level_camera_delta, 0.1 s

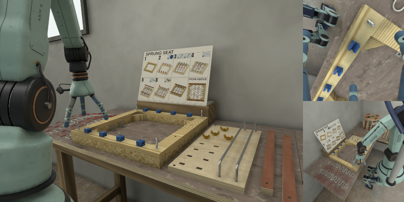R -270 189 729, 2 100 3, 57 -3 82, 142, tips 0 -84 147, 70 41 147, -71 41 147. Base. Camera 283, -1 18 98, 100 4 0

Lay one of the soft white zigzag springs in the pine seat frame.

R497487506502496501500t500501500i500500500m500500500 B500500500
